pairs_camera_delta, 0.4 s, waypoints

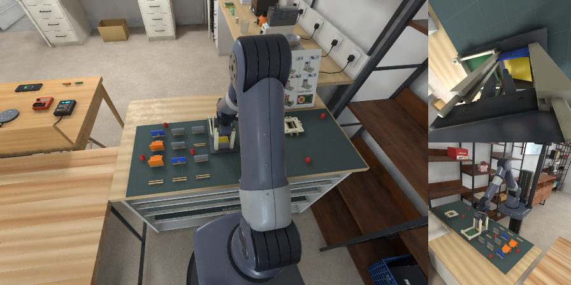R 40 -56 888, -4 33 94, 10 94 -32, 18. Base. Camera 747, 0 -60 -80

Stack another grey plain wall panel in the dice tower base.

position x=-9 y=-63 z=-97 rotation rx=-17.5 ry=+1.6 rz=-1.3 | base forward=+0 left=+0 turn_left=+0.0
